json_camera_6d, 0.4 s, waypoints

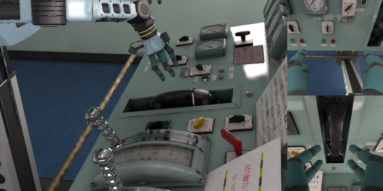R 84 -85 1357, 48 81 34, 21 -48 85, 56, tips 19 -36 131, 19 36 131, -19 36 131, -19 -36 131. L 55 -381 1555, 5 88 47, -22 47 -85, 112, tips 19 66 131, 19 -66 131, -19 -66 131, -19 66 131. Camera 1590, -6 -88 -47
{"right": {"position": [0.084, -0.085, 1.357], "rotation": [-0.854, 0.337, 0.397, 0.205, -0.483, 0.851], "gripper": 0.056, "thumb": [0.019, -0.036, 0.131], "index": [0.019, 0.036, 0.131], "middle": [-0.019, 0.036, 0.131], "ring": [-0.019, -0.036, 0.131]}, "left": {"position": [0.055, -0.381, 1.555], "rotation": [0.975, 0.058, -0.217, -0.218, 0.474, -0.853], "gripper": 0.112, "thumb": [0.019, 0.066, 0.131], "index": [0.019, -0.066, 0.131], "middle": [-0.019, -0.066, 0.131], "ring": [-0.019, 0.066, 0.131]}}

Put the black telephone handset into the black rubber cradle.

{"right": {"position": [0.054, -0.113, 1.350], "rotation": [-0.857, 0.332, 0.394, 0.205, -0.481, 0.852], "gripper": 0.056, "thumb": [0.019, -0.037, 0.131], "index": [0.019, 0.037, 0.131], "middle": [-0.019, 0.036, 0.131], "ring": [-0.019, -0.036, 0.131]}, "left": {"position": [0.056, -0.381, 1.555], "rotation": [0.975, 0.058, -0.216, -0.218, 0.474, -0.853], "gripper": 0.112, "thumb": [0.019, 0.066, 0.131], "index": [0.019, -0.066, 0.131], "middle": [-0.019, -0.066, 0.131], "ring": [-0.019, 0.066, 0.131]}}
